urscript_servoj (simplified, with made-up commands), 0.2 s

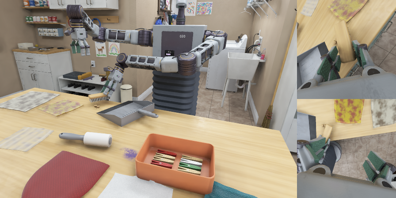R joints 101 83 -80 103 -84 110 -133, 477 -496 284, -1 0 -100, -43 -91 0, 112. L joints 72 -17 -93 79 -146 79 59, 474 -339 63, 58 -25 -77, -60 -78 -20, 45. Torso joints 386. Camera 1381 292 464, -86 -33 -38, -37 93 1
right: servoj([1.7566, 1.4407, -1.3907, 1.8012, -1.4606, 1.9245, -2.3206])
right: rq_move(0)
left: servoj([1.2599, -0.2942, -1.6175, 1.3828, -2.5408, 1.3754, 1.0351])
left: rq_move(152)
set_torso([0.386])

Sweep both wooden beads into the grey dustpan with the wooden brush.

left: servoj([1.2472, -0.2471, -1.6395, 1.4170, -2.5527, 1.3291, 1.0182])
left: rq_move(173)
